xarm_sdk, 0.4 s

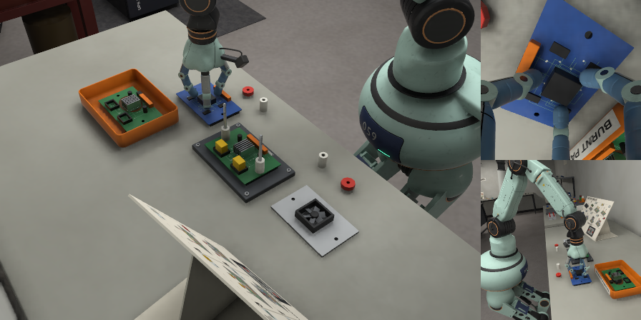R 380 -218 30, 0 -1 -100, 99 12 0, 43, tips 0 -29 147, 26 15 147, -26 15 147. Base. Camera 751 629 732, -34 -63 -70, -88 48 0
arm.set_servo_cartesian([380.0, -217.9, 29.9, 180.0, 0.4, 97.0])
arm.set_gripper_position(260)
arm.move_thumb(0.0, -29.5, 146.9)
arm.move_index(25.9, 15.1, 147.0)
arm.move_middle(-25.7, 14.9, 146.9)
base.move(0.0, 0.0, 0.0)

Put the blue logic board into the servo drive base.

arm.set_servo_cartesian([380.0, -218.0, 25.5, 179.9, 0.4, 97.0])
arm.set_gripper_position(194)
arm.move_thumb(0.0, -23.1, 146.9)
arm.move_index(21.0, 11.5, 146.6)
arm.move_middle(-20.7, 11.4, 146.6)
